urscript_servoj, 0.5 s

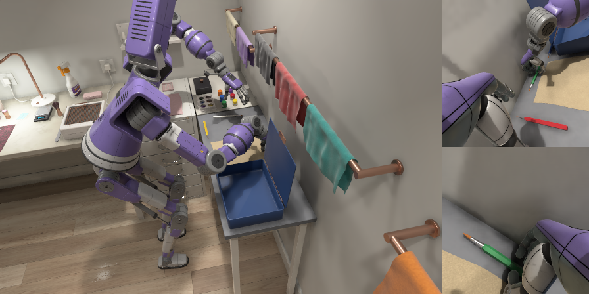R joints 70 16 -55 82 12 -72 53, 595 -36 729, 0 0 -100, 100 -2 0, 14, tips 17 27 107, 18 67 108, 6 43 74, -10 40 66. L joints -18 117 23 120 89 -15 4, 471 216 882, 6 -6 -100, -71 70 -9, 96, tips 15 12 123, 21 -106 124, 4 -106 125, -13 -107 122. Torso joints 379. Base. Camera 232 -1137 1757, 8 75 -65, 99 -16 -6
servoj([1.2261, 0.2714, -0.9580, 1.4352, 0.2088, -1.2578, 0.9190]) # right
rq_move(219) # right
set_thumb([0.017, 0.027, 0.107]) # right
set_index([0.018, 0.067, 0.108]) # right
set_middle([0.006, 0.043, 0.074]) # right
set_ring([-0.010, 0.040, 0.066]) # right
servoj([-0.3147, 2.0365, 0.4073, 2.1005, 1.5502, -0.2702, 0.0742]) # left
rq_move(0) # left
set_thumb([0.015, 0.012, 0.123]) # left
set_index([0.021, -0.106, 0.124]) # left
set_middle([0.004, -0.106, 0.125]) # left
set_ring([-0.013, -0.107, 0.122]) # left
set_torso([0.379])
set_base([0.000, 0.000, 0.0000])

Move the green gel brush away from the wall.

servoj([1.2161, 0.2667, -0.9610, 1.4141, 0.1970, -1.2334, 0.9220]) # right
rq_move(218) # right
set_index([0.017, 0.067, 0.108]) # right
set_middle([0.006, 0.044, 0.074]) # right
set_ring([-0.010, 0.040, 0.065]) # right
